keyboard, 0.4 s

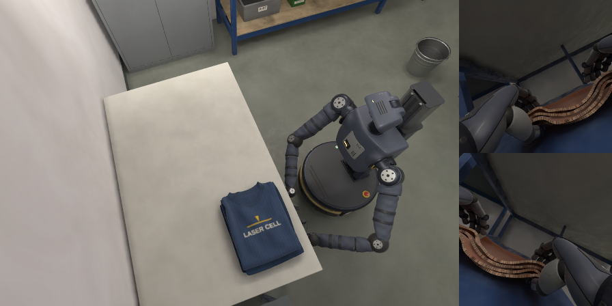R 125 1593 362, -63 59 -50, -58 -79 -21, 35, tips 15 21 124, 21 72 125, 4 72 125, -12 72 122, -28 74 109. L 178 1593 214, -81 59 -1, 58 79 21, 34, tips 15 -22 124, 21 -71 125, 4 -71 125, -13 -72 122, -28 -74 109. Base. Camera 2113, -3 90 43, 100 4 0

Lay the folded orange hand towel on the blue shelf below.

R> d1 r2 w2 z7 thumb 0 -1 0 index 0 2 0 middle 0 3 0 ring 0 4 -1 little 0 2 0 L> d2 r2 z8 thumb 0 3 0 index 0 -4 0 middle 0 -3 0 ring 0 -3 0 little 0 -4 0
